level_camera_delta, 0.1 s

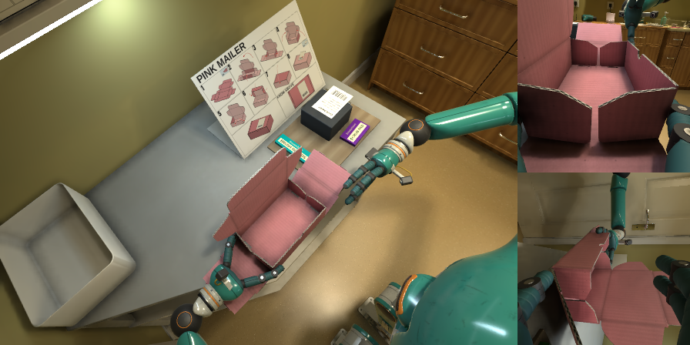R 168 690 290, -76 19 -63, -15 -98 -12, 106, tips 0 -62 146, 12 61 147, -12 61 147. L -77 753 162, 70 16 69, 70 0 -71, 126, tips 0 69 148, 12 -88 139, -12 -88 139. Base. Camera 792, -9 88 46, 99 10 0

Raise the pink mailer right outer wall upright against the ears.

R502504502494502507500t500500500i500501500m500500500 L500500500500500500499t500496501i500502501m500501501 B500500500
